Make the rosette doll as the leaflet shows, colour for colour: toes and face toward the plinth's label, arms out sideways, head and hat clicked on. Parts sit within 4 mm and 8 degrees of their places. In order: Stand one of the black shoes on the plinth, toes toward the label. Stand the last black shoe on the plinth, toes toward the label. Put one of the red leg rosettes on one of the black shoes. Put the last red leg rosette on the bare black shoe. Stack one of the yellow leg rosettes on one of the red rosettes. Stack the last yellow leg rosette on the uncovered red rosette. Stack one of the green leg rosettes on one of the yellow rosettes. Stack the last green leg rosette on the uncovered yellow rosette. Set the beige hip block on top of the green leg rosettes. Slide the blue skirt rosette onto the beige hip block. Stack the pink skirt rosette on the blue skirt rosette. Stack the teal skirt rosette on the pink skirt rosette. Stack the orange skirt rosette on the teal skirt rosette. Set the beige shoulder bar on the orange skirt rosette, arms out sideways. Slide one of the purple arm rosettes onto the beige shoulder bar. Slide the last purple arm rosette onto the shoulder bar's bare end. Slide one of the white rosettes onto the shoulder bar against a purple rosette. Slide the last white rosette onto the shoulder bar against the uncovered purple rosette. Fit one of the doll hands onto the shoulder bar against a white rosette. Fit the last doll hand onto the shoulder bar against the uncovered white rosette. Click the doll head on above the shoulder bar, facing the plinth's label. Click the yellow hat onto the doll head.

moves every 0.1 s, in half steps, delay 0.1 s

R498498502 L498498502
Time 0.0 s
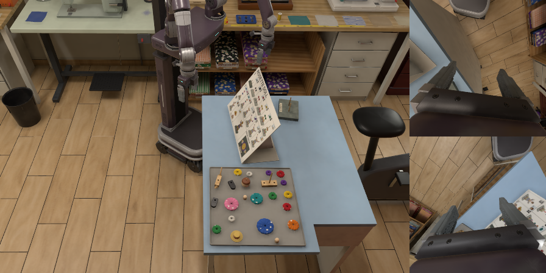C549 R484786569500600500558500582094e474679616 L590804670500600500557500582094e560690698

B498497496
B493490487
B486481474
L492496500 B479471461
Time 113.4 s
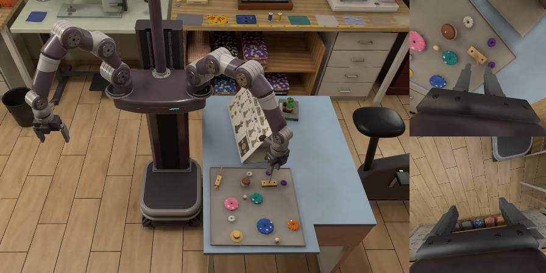C549 R344785494500600500600500501094e376679529 L580814477500600500584500554032e546709513

L498524502500500500486
L498542502
L500554502
L498564502
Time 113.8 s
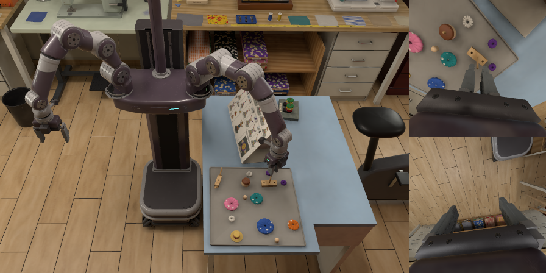C549 R344785494500600500600500501094e376679529 L580820477500600501584500554018e547714511

L500562502
L498552502
L498540502
L498526502
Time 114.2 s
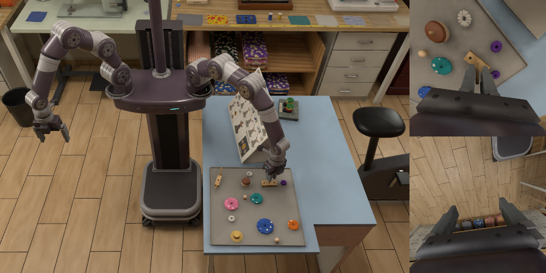C549 R344785494500600500600500501094e376679529 L580834477500600501584500554018e550723509

L500514502
Re500502500 Le507500494
hold
hold
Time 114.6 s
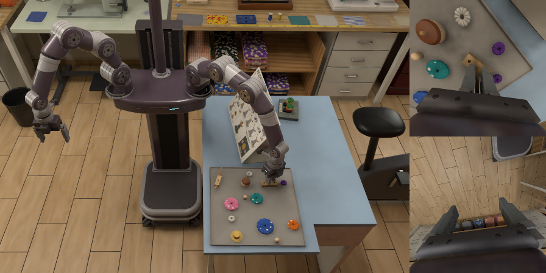C549 R344785494500600500600500501094e376679530 L580836477500600500584500554018e551724508

hold
L498498500500500500483
hold
hold
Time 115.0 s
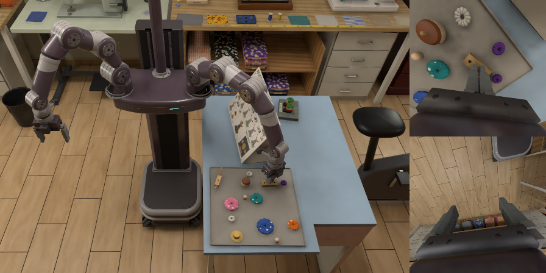C549 R344785494500600500600500501094e376679530 L580836477500600501584500554005e550724508

L500498502
L500496502
L500484502
L501468504
L506442509500496500500
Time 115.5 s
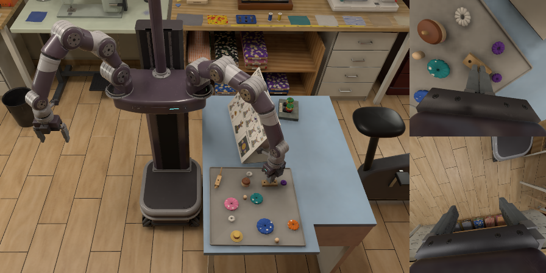C549 R344785494500600500600500501094e376679530 L581833477500600500584500554005e550722509

L514418520500492500500
L530406535500486500500
L543406548500482500500
L552410557500478500500
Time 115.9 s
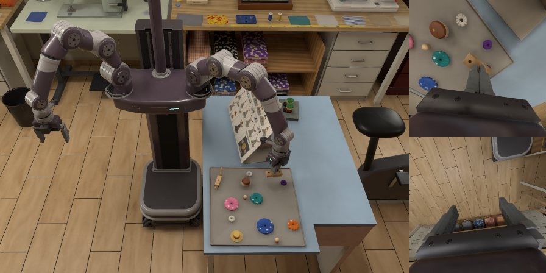C549 R344785494500600500600500501094e376679530 L588813484501600499578500563005e550708516

L556412562500476500500
L556418566500474500500
L559422569500472500500
L557428578502470500500
